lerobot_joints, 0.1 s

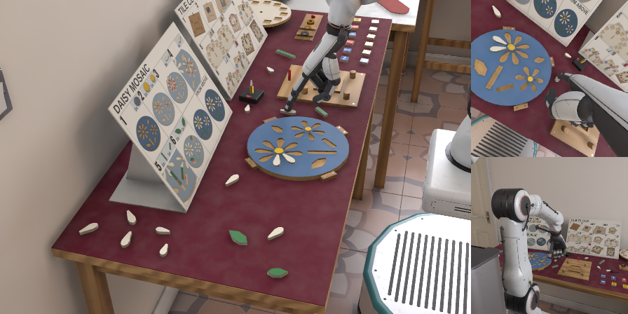R joints 0 -7 120 -19 69 -20, 443 23 54, -47 0 -88, 88 1 -47, 0, tips 47 111 134, 37 203 139, 8 57 91, -14 53 85, -31 52 81. Torso joints 321. Base. Camera 241 1462 969, 26 -75 -61, -95 -31 -3
{"j1.pos": -0.1, "j2.pos": -7.4, "j3.pos": 119.6, "j4.pos": -18.9, "j5.pos": 69.4, "j6.pos": -19.7, "grip.pos": 0, "thumb_x.pos": 46.7, "thumb_y.pos": 110.8, "thumb_z.pos": 134.4, "index_x.pos": 37.4, "index_y.pos": 203.0, "index_z.pos": 138.6, "middle_x.pos": 7.7, "middle_y.pos": 57.3, "middle_z.pos": 90.7, "ring_x.pos": -13.6, "ring_y.pos": 53.0, "ring_z.pos": 85.0, "little_x.pos": -31.3, "little_y.pos": 52.4, "little_z.pos": 81.1, "t1.pos": 320.7, "forward.pos": 0.0, "left.pos": 0.0, "turn_left.pos": 0.0}

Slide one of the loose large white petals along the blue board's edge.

{"j1.pos": -1.0, "j2.pos": -3.2, "j3.pos": 115.5, "j4.pos": -19.4, "j5.pos": 70.3, "j6.pos": -19.1, "grip.pos": 0, "thumb_x.pos": 47.2, "thumb_y.pos": 110.5, "thumb_z.pos": 134.8, "index_x.pos": 38.8, "index_y.pos": 203.4, "index_z.pos": 138.5, "middle_x.pos": 7.6, "middle_y.pos": 56.5, "middle_z.pos": 91.2, "ring_x.pos": -13.6, "ring_y.pos": 53.0, "ring_z.pos": 84.8, "little_x.pos": -31.2, "little_y.pos": 52.5, "little_z.pos": 81.3, "t1.pos": 320.5, "forward.pos": 0.0, "left.pos": 0.0, "turn_left.pos": 0.0}
